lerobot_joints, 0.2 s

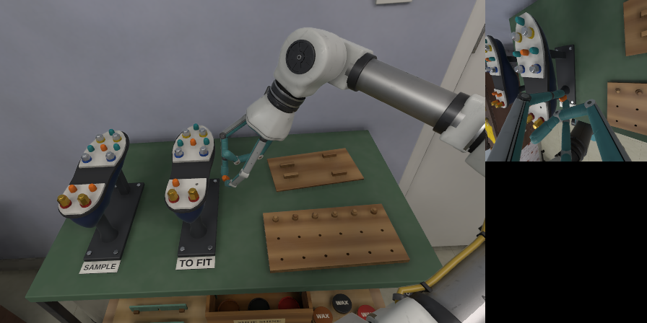R joints 140 64 -105 109 -53 76 -14, 531 -130 148, 3 51 -86, -55 -71 -44, 34, tips 0 -11 200, -38 -22 122, -13 7 201. Torso joints 123. Base. Camera 88 -177 590, 74 3 -67, -2 -100 -6
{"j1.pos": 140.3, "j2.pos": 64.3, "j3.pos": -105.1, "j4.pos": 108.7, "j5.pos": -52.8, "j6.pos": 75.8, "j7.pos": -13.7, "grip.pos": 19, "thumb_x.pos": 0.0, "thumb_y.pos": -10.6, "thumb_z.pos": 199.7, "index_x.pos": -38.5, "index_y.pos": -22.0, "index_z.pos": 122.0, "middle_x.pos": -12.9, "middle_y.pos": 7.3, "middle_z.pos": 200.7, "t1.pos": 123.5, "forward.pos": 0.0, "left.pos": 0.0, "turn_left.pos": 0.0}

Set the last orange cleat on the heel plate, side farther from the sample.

{"j1.pos": 135.8, "j2.pos": 65.2, "j3.pos": -104.6, "j4.pos": 107.0, "j5.pos": -43.7, "j6.pos": 73.3, "j7.pos": -12.3, "grip.pos": 11, "thumb_x.pos": 0.0, "thumb_y.pos": -6.1, "thumb_z.pos": 198.4, "index_x.pos": -38.4, "index_y.pos": -21.9, "index_z.pos": 122.0, "middle_x.pos": -8.4, "middle_y.pos": 1.4, "middle_z.pos": 198.7, "t1.pos": 127.5, "forward.pos": 0.0, "left.pos": 0.1, "turn_left.pos": 0.0}
